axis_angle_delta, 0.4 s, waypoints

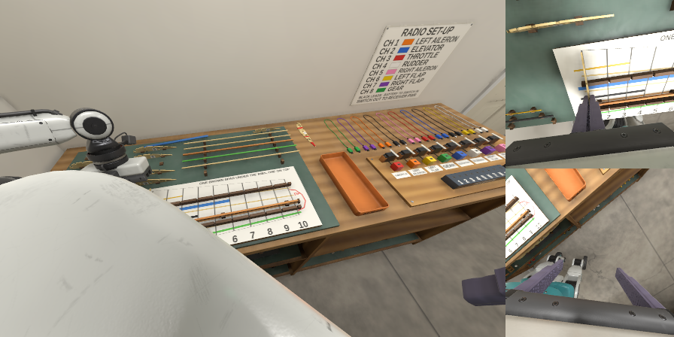R 297 -225 269, 0 0 -100, 0 -100 0, 128. L 134 425 61, -24 -25 -94, 72 -69 0, 3. Base. Head 34 49. Camera 135 44 505, 55 37 -75, 56 -83 0

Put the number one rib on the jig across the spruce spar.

left position: 0.0 0.0 -0.3; gripper: 0.0
base: 0.0 0.0 0.0
